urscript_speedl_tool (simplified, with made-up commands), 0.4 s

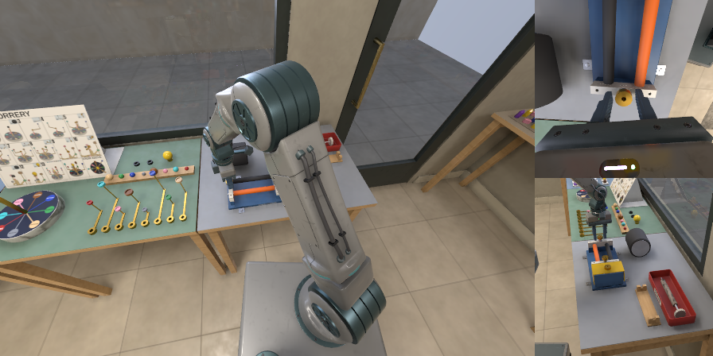R -145 604 460, 0 100 0, 33 0 -95, 38. Base. Camera 695, 0 79 62, 100 0 0

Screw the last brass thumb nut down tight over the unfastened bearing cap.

speedl(in_tool([0.000, -0.001, 0.000, -0.01, 0.01, -2.23]), a=5)
rq_move(168)
set_base([0.000, 0.000, 0.000])
